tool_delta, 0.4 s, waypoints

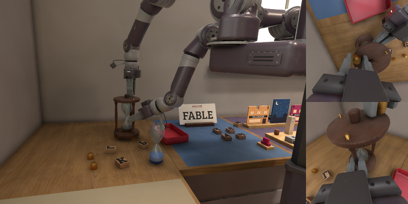R -82 259 858, -76 50 41, 47 0 88, 12. L -104 156 944, 0 100 1, -15 1 -99, 35. Base. Camera 365, 1 21 98, 100 -3 0

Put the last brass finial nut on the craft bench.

R498500501500500500488 L499500500500501563465 B500500500
